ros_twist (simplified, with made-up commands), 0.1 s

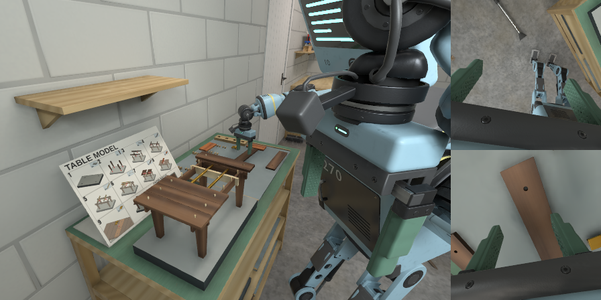R 209 -612 74, 0 1 -100, 56 -83 -1, 65. L 400 318 440, 0 0 -100, 0 -100 0, 110. Base. Camera 573 490 621, -21 -88 -43, -97 22 1

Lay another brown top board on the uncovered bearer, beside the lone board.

right_twist: {linear: {x: -0.062, y: -0.115, z: -0.078}, angular: {x: -0.01, y: 0.00, z: 0.43}}
right_gripper: {position: 0.065}
left_twist: {linear: {x: 0.000, y: 0.000, z: 0.000}, angular: {x: 0.00, y: 0.00, z: 0.00}}
left_gripper: {position: 0.110}
cmd_vel: {linear: {x: 0.000, y: 0.000}, angular: {z: 0.00}}
